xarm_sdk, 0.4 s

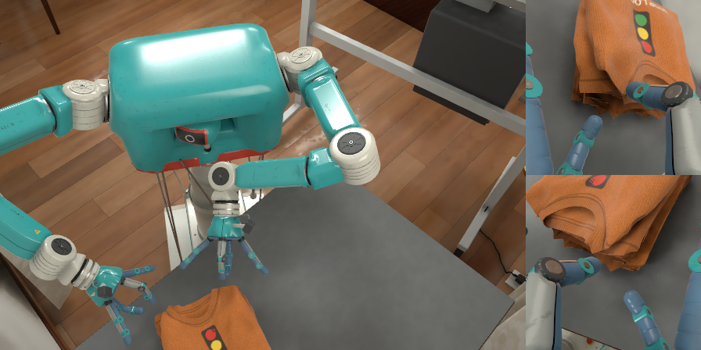R 509 -197 871, 40 70 -60, 4 -66 -75, 34, tips 0 -24 123, 93 0 111, 0 24 123, -96 0 108. L 476 -16 878, 83 -21 -52, 48 -22 85, 35, tips 0 24 123, 90 0 114, 0 -24 123, -96 0 108. Base. Camera 912 -22 1841, -57 12 -81, 22 98 0
right.set_servo_cartesian([509.2, -197.0, 871.4, -128.7, -17.0, -16.3])
right.set_gripper_position(230)
right.move_thumb(0.0, -23.8, 122.9)
right.move_index(93.2, 0.0, 111.3)
right.move_middle(0.0, 23.8, 123.0)
right.move_ring(-96.4, 0.0, 108.5)
left.set_servo_cartesian([476.3, -15.6, 878.5, 121.8, -4.9, 73.0])
left.set_gripper_position(236)
left.move_thumb(0.0, 24.4, 122.9)
left.move_index(90.1, 0.0, 113.7)
left.move_middle(0.0, -24.1, 123.4)
left.move_ring(-96.2, 0.0, 108.4)
base.move(0.0, 0.0, 0.0)

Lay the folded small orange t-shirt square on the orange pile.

right.set_servo_cartesian([509.5, -195.9, 897.8, -128.7, -17.0, -16.3])
right.set_gripper_position(432)
right.move_thumb(0.0, -39.9, 123.0)
right.move_index(96.1, 0.0, 108.4)
right.move_middle(0.0, 39.6, 123.1)
right.move_ring(-96.4, 0.0, 108.6)
left.set_servo_cartesian([473.2, -13.8, 905.1, 121.8, -4.9, 73.1])
left.set_gripper_position(434)
left.move_thumb(0.0, 40.2, 122.9)
left.move_index(93.8, 0.0, 110.4)
left.move_middle(0.0, -39.7, 123.5)
left.move_ring(-96.8, 0.0, 107.9)
base.move(-0.1, 0.0, 0.0)
